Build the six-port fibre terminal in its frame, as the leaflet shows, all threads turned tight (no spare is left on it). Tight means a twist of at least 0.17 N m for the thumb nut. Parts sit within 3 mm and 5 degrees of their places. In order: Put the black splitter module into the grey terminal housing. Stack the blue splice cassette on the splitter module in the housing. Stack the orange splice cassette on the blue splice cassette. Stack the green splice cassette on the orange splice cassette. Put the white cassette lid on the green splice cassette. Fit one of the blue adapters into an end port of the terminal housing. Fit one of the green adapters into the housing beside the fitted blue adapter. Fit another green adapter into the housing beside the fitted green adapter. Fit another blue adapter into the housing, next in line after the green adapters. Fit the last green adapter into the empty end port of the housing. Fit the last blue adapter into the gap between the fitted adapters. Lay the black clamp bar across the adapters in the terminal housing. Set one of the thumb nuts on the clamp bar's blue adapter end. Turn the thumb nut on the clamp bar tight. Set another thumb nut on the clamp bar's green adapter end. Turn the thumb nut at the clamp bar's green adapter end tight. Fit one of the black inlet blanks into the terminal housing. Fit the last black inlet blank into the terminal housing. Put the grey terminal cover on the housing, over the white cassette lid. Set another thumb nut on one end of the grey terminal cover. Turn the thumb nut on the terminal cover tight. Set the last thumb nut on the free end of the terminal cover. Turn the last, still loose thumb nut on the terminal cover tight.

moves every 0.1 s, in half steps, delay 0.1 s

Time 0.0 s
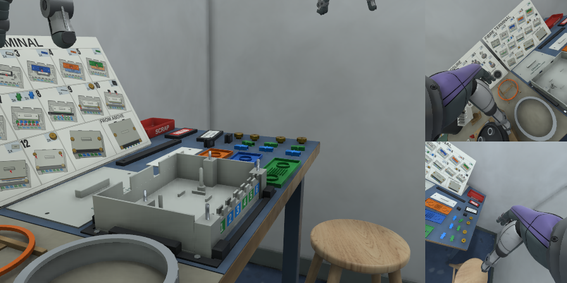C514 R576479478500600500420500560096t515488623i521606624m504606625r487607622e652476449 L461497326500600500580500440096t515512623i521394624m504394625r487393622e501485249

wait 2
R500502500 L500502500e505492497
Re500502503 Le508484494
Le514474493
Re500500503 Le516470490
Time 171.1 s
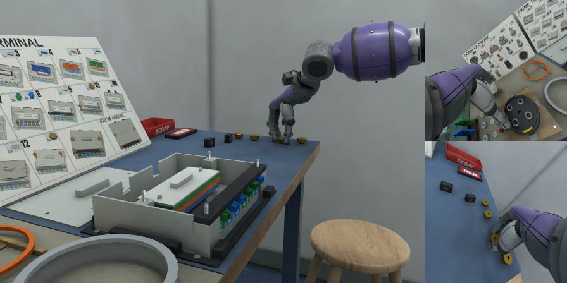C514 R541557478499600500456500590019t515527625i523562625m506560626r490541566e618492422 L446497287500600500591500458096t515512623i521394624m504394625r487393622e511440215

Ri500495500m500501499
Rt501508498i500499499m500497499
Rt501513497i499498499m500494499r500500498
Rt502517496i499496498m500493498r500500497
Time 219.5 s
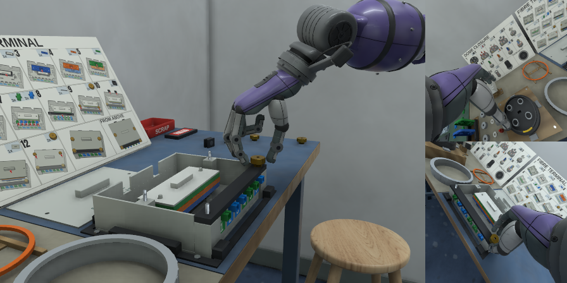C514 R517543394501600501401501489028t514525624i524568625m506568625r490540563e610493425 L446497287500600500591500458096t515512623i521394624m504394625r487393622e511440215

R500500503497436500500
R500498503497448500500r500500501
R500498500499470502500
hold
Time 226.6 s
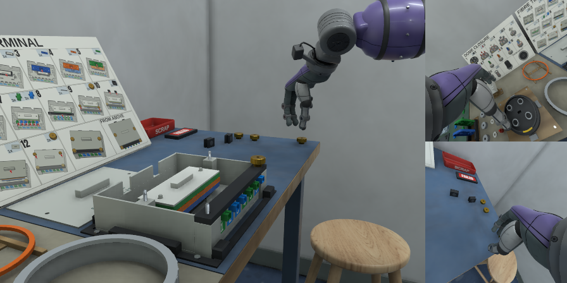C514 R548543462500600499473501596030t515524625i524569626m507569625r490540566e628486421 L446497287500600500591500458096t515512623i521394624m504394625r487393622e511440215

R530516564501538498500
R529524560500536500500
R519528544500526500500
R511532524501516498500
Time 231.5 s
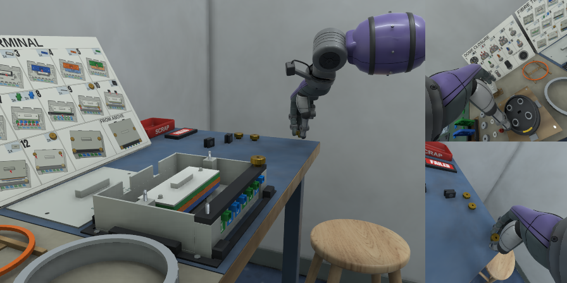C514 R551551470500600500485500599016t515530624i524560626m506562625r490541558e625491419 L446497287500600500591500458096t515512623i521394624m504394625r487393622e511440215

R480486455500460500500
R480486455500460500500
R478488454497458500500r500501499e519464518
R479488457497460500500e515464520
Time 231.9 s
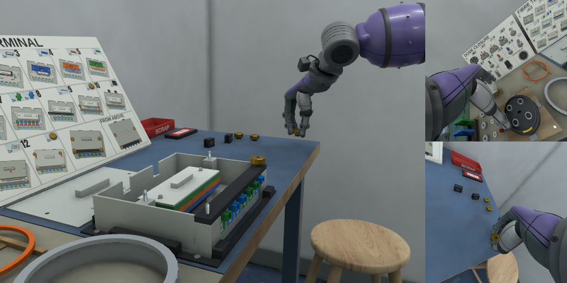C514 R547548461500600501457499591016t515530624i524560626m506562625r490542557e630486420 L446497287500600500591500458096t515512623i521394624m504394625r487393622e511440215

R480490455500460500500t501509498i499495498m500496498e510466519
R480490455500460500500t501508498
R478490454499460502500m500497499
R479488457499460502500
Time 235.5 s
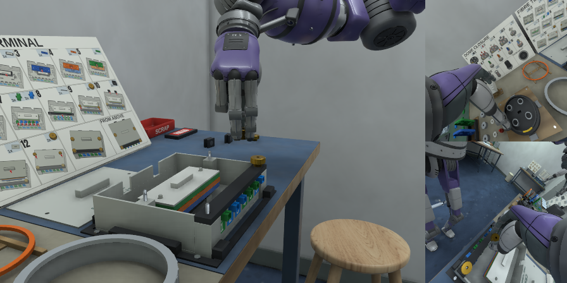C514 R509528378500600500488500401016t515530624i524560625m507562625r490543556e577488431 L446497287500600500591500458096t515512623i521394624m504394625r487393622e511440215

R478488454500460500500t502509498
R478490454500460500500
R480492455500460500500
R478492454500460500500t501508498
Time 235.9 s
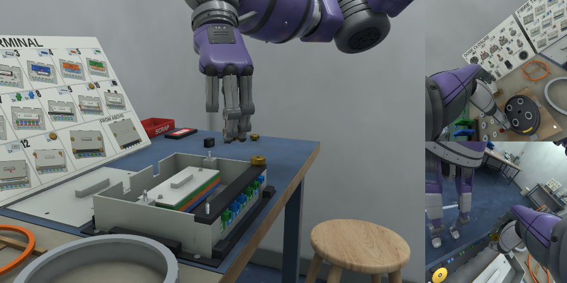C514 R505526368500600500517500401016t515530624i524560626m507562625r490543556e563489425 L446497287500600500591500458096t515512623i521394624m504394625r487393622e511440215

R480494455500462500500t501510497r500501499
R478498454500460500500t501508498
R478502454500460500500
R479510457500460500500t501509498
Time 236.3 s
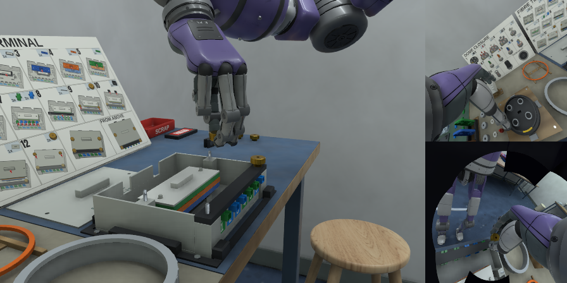C514 R501525359500600500544500410016t515530624i524560626m507562625r490544556e550488417 L446497287500600500591500458096t515512623i521394624m504394625r487393622e511440215

R482518459502462501500t501510497
R485534467502466501500t501511497i498494498m499495498
R491552480500474500500e472492472
R495558491500484500500e483492486
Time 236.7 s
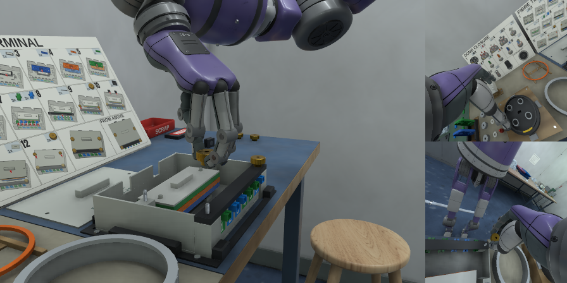C514 R497530351500600500565500424016t515530624i524560626m506562625r490544555e540487407 L446497287500600500591500458096t515512623i521394624m504394625r487393622e511440215

R497550497
R500532500
hold
R500502500t501507499i499495499m500497499
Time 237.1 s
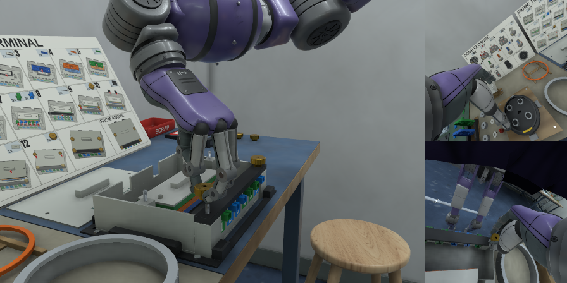C514 R497539351500600500569500427016t515530624i523560626m506562625r490544555e538487405 L446497287500600500591500458096t515512623i521394624m504394625r487393622e511440215

hold
Rt501508498r500499501
hold
R500500500500498500500
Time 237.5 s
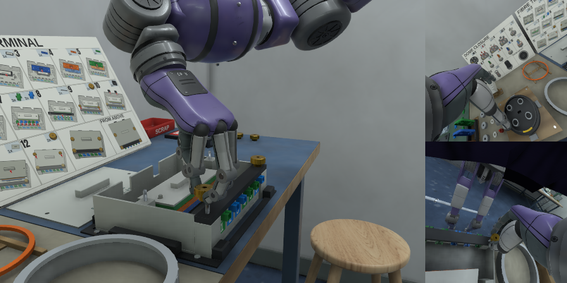C514 R497539351500600500569500427016t515530624i523560626m506562625r490543556e538487405 L446497287500600500591500458096t515512623i521394624m504394625r487393622e511440215

hold
hold
R502500501
R503502503
R503504503
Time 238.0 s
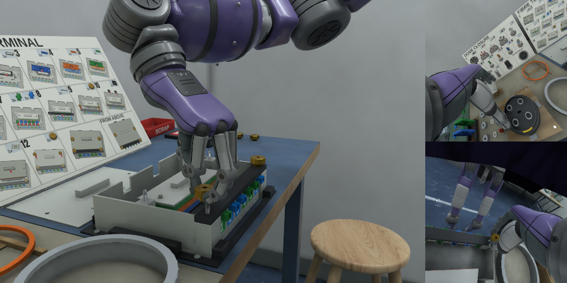C514 R497539351500600500569500428016t515530624i523560626m506562625r490543556e538487404 L446497287500600500591500458096t515512623i521394624m504394625r487393622e511440215

R503506500
R500506500
R500506500t500508498
R500506500
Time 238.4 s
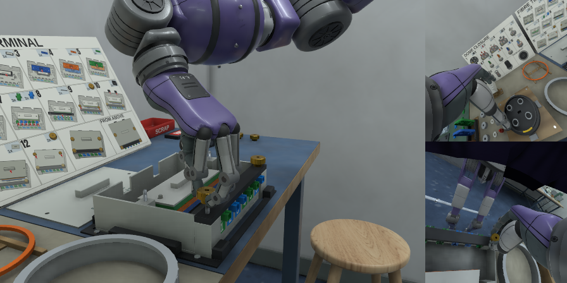C514 R497540351500600500569500428016t515530624i523560626m506562625r490543556e538487405 L446497287500600500591500458096t515512623i521394624m504394625r487393622e511440215

R500510500
R500512500
R500498500t501509498i500495498m500496499
R500492500t501510497
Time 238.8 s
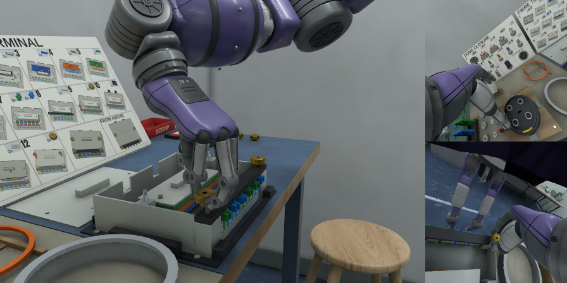C514 R497542351500600500569500428016t514530624i523560626m506562625r490543556e539488404 L446497287500600500591500458096t515512623i521394624m504394625r487393622e511440215

Rm500495498r500501499
hold
hold
hold
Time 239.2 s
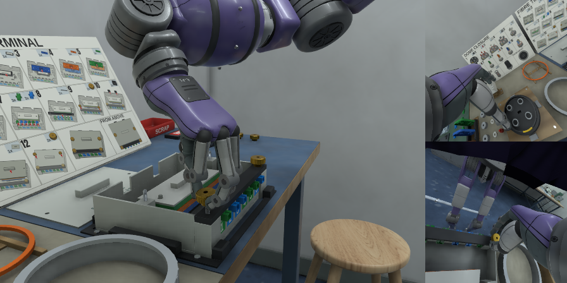C514 R497541351500600500569500428015t514530624i524559625m506562625r490544556e538488404 L446497287500600500591500458096t515512623i521394624m504394625r487393622e511440215

R500498500t501507499i499496499m500496499
R500494500
R500492500
R500494500t502508498r500499501
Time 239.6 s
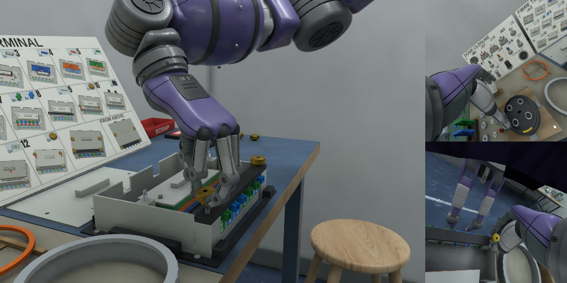C514 R497540351500600500569500428016t514530624i524559626m506562626r490544555e538487405 L446497287500600500591500458096t515512623i521394624m504394625r487393622e511440215

R500496500
hold
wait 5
R502502501
R502504501
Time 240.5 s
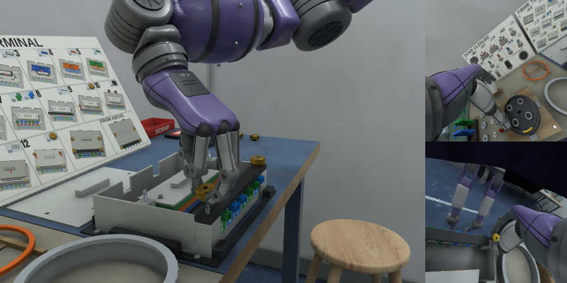C514 R497539351500600500569500428016t514530624i524560626m506562626r490543556e538487405 L446497287500600500591500458096t515512623i521394624m504394625r487393622e511440215

R503506503
R502506501
R500506500
R500506500
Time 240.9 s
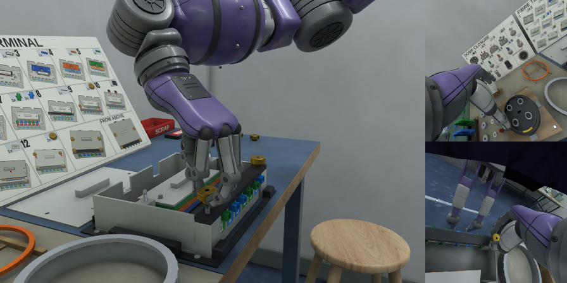C514 R498541352500600500569500428016t514530624i524560626m506562626r490543556e539488405 L446497287500600500591500458096t515512623i521394624m504394625r487393622e511440215

R500506500
R500508500
R500500500t502510497i498495498m500495498
Rt502511497i498494498
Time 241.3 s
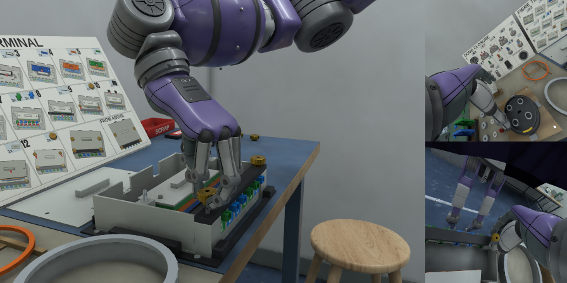C514 R498541351500600500569500428016t515530624i524560626m506562625r490543556e539488405 L446497287500600500591500458096t515512623i521394624m504394625r487393622e511440215

Rt501511497r500501499
hold
hold
hold
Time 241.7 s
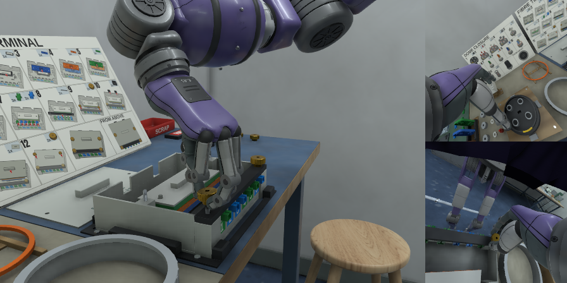C514 R498541351500600500569500428015t515530624i523559625m506561625r490543556e539488405 L446497287500600500591500458096t515512623i521394624m504394625r487393622e511440215

R500496500t501509498i499496499m500496499
R500492500t501508498m500497498
R500490500
R500492500m500496498r500499501
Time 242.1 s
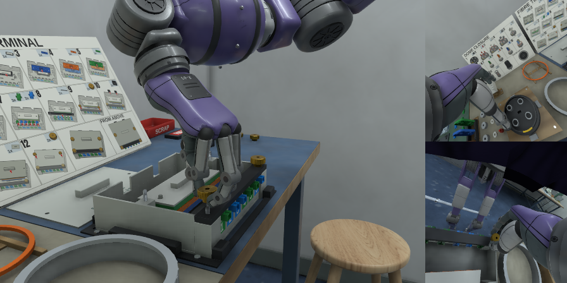C514 R498540351500600500569500428016t515530624i523560626m506562625r490544555e539488405 L446497287500600500591500458096t515512623i521394624m504394625r487393622e511440215

hold
R500498500
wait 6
R498504499
R497506497
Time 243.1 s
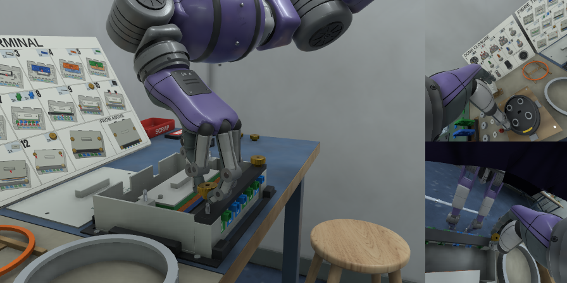C514 R498539351500600500569500428016t515530624i523560626m507562625r490543556e539487405 L446497287500600500591500458096t515512623i521394624m504394625r487393622e511440215

R498506499
R500506500
R502506501
R500508500
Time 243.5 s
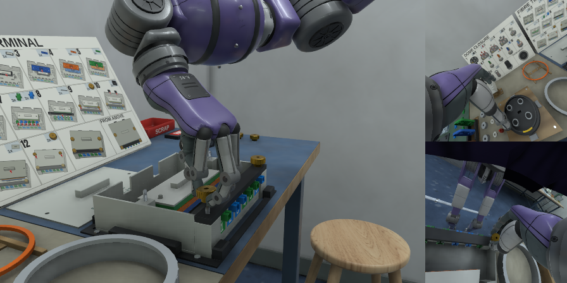C514 R497540351500600500569500428016t515530624i523560626m507562625r490543556e539488405 L446497287500600500591500458096t515512623i521394624m504394625r487393622e511440215

R500510500
R500510500
R500508500
R500506500
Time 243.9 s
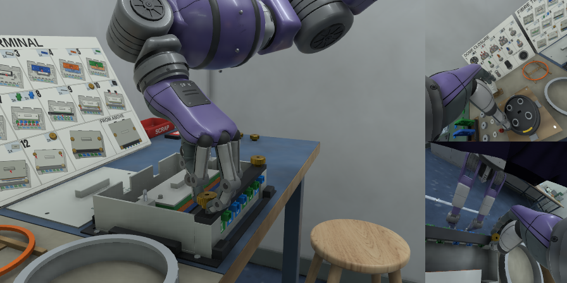C514 R498542351500600500569500428016t515530624i523560626m507562625r490543556e539488404 L446497287500600500591500458096t515512623i521394624m504394625r487393622e511440215

R500504500
R500502500
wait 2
R500502500
hold
R500502500
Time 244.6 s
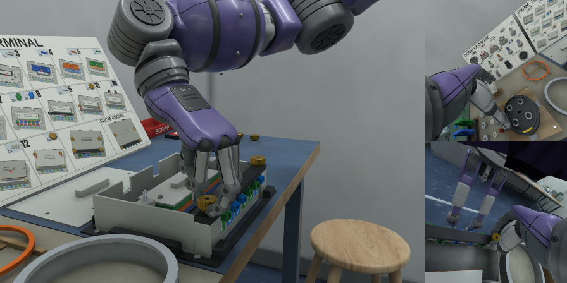C514 R498543351500600500569500428016t515531624i523560626m507562625r490543556e539488404 L446497287500600500591500458096t515512623i521394624m504394625r487393622e511440215

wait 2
R498502499500510500500t500508498i500495498m499495498
R497500495500524500500t500509498i500494498m499494498
R497500495500552500500t501511497
R498500496500586500500m500493497r500501499
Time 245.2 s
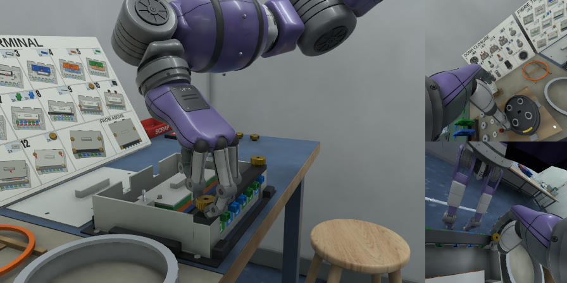C514 R497543351500600501561500420015t514530624i524559625m506562625r490543556e540489405 L446497287500600500591500458096t515512623i521394624m504394625r487393622e511440215

R498500499499608502500m500494497
R498502499499616502500t501512497
R498502499499616502500
R500500500499618502500
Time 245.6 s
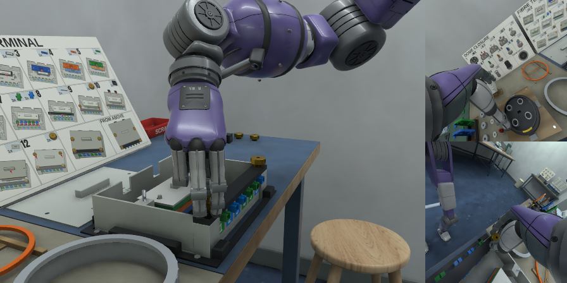C514 R497544350500600501491501400015t515531624i525559625m506562625r490544555e556496413 L447497287500600500591500458096t515512623i521394624m504394625r487393622e512440215

R500500500499618502500
R500502500500618500500
R497502500500620500500
R499502502500620500500
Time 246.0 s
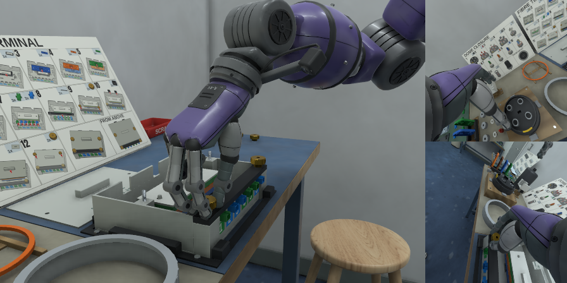C514 R497543350500600500420500440014t514532624i525559625m506563625r490544555e572504412 L446497287500600500591500458096t515512623i521394624m504394625r487393622e512440215

R499500502502618501500
R499502502502620501500
R500500500503606500500t501505499i499497499m500496499
R502500501503584500500t500501500i500501500m500501500
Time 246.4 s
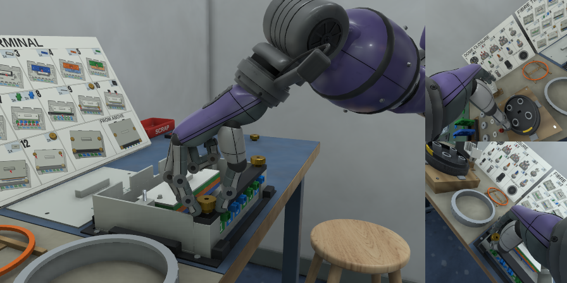C514 R497543350499600499401500517015t514531624i525559625m506563625r490544555e582515390 L446497287500600500591500458096t515512623i521394624m504394625r487393622e511440215

R502500501501546498500t500499500
R500496500501500498500t500499500i500502500m500501500
R500494500501454498500t500498500i500502500m500502500
R500496500503414500500t500497500i500503500m500503500
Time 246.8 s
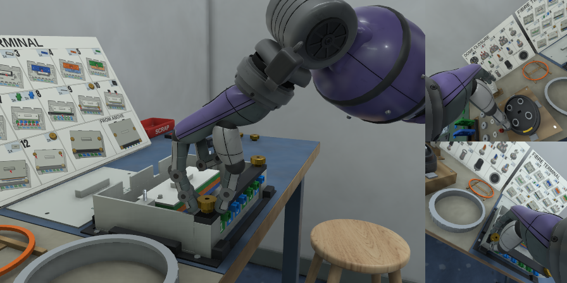C514 R497543350500600499407500538019t514529624i525561626m506565625r490544555e582517377 L446497287500600500591500458096t515512623i521394624m504394625r487393622e511440215

R500500500500390500500t501496500i500507500m500504500r500498504
R500500500500382500500i499506500m500502500r500499505e472452635
R500500500498380499500t501499500r500499505
R502500501498382499500r500499505
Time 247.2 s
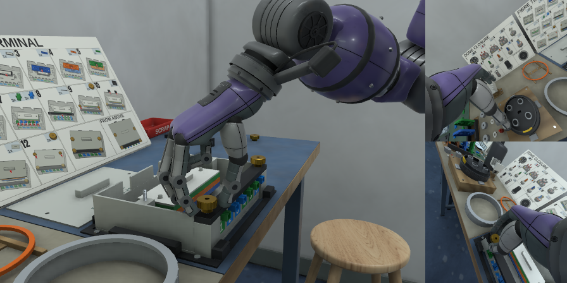C514 R497543350500600501406500465028t515526624i524568626m506568625r490542560e580512399 L446497287500600500591500458096t515512623i521394624m504394625r487393622e511440215

R502500501497382497500r500499505
R499498502497382497500r500499504e421442546
R497498500497380497500r500499502
R498498499496382499500
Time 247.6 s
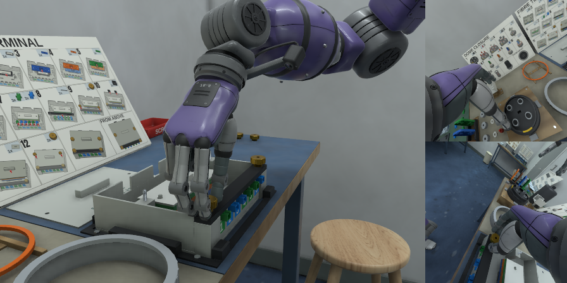C514 R497543351500600501462501407028t515526624i524569626m506568625r490541565e566499415 L446497287500600500591500458096t515512623i521394624m504394625r487393622e511440215

R498496499497380500500t500505500i500494500m500495500
R500498500498380499500
R501498498500394497500t500505500i500494500m500494500
R500498497500414497500t500499500i500494500m500494500
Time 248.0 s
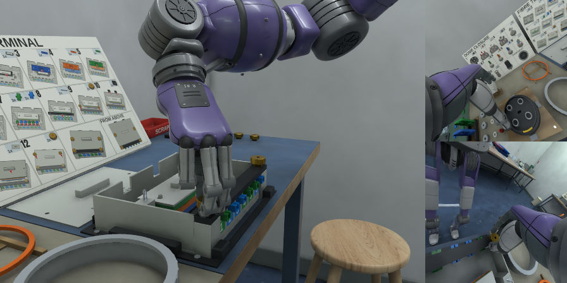C514 R497543351499600500542500409020t515529625i524563626m506564626r490540566e548491411 L446497287500600500591500458096t515512623i521394624m504394625r487393622e511440215

R500498497498456499500i500494500m500494500
R500498497500500500500t499503499i500498499m500499499
R500500500500544500500t500510498i499497498m500499498r500500499
R499500502500584500500t501515497i499495498m500498498r500500497
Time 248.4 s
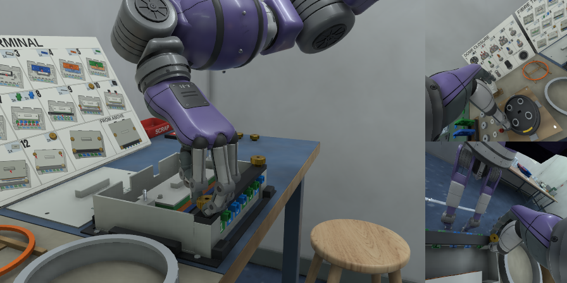C514 R497543350500600500560500420018t515528625i524560626m507560625r490540566e540488405 L446497287500600500591500458096t515512623i521394624m504394625r487393622e511440215

R502500501500608500500t502516496i499494498m499495498
R503500500500618500500t503514496i499493498r500500497
R501500498498618499500i498492497r500500497
R501500498498618499500
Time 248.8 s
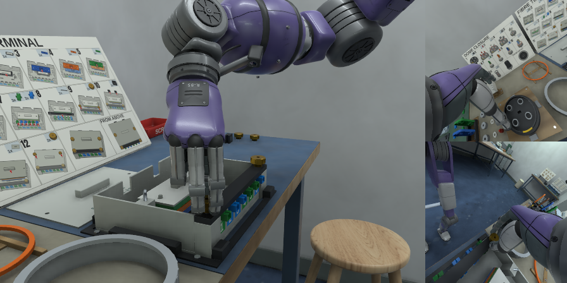C514 R497543351500600501490501401015t514530624i524561626m506560625r490540562e555494414 L446497287500600500591500458096t515512623i521394624m504394625r487393622e511440215

R503500497499616502500t504514496r500500497
R503500497500620503500e581558461
R503500497499618502500r500501497
R501500496500620500500
